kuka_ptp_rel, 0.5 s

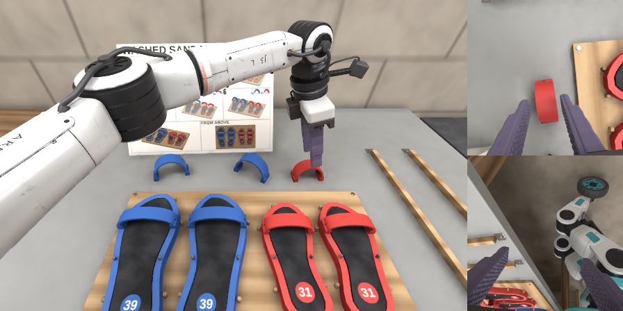R joints 70 114 -77 82 -47 102 -113, 210 -549 102, 7 61 -79, -99 11 0, 103. L joints 94 0 -87 47 -83 81 -23, 595 -53 81, 8 -24 -97, -95 -32 0, 44. Torso joints 280. Base. Camera 151 22 437, 72 20 -66, 26 -96 0

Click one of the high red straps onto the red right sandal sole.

L: PTP_REL {A1 -2.70, A2 -0.15, A3 -1.17, A4 0.21, A5 -1.24, A6 -2.68, A7 -0.02}
L: GRIP(54.1)
